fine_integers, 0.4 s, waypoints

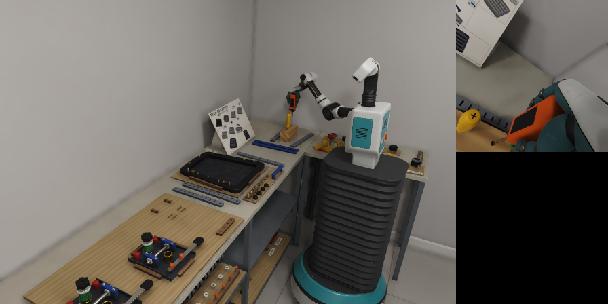R 621 -499 1053, -1 0 -100, 100 1 -1, 36, tips 15 21 124, 21 71 126, 4 73 125, -12 70 120, -27 69 109. Base. Camera -323 1793 1773, 50 -76 -42, -83 -55 2
62140,-49925,105325,-22082,-22327,100,3610,1494,2100,12441,2071,7135,12556,406,7284,12549,-1237,7030,12013,-2743,6887,10890,0,0,0

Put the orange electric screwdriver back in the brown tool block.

62220,-49850,104319,-22092,-22342,85,2094,1647,5785,11044,2021,5245,12049,447,6084,12151,-1137,6530,11913,-2735,6873,10888,8,-11,0
